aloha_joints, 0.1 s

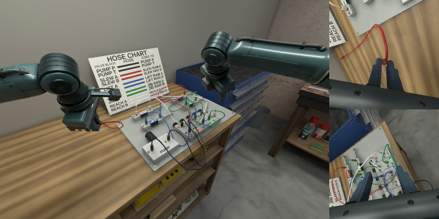R joints 107 31 -96 90 70 -94 -55, 583 -192 1095, 46 -31 -83, -85 -43 -32, 50. L joints 103 53 -91 121 80 -90 -22, 456 214 1053, 37 8 -92, -93 -1 -38, 11. Torso joints 396. Base. Head 0 34. Camera 118 0 1343, 83 0 -56, 0 -100 0
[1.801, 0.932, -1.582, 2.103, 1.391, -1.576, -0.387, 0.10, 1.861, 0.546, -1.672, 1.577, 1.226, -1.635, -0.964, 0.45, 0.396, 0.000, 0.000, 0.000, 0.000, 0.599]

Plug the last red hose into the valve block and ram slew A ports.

[1.787, 0.867, -1.547, 2.106, 1.393, -1.541, -0.324, 0.00, 1.861, 0.533, -1.683, 1.561, 1.205, -1.629, -0.987, 0.45, 0.396, 0.000, 0.000, 0.000, 0.000, 0.599]
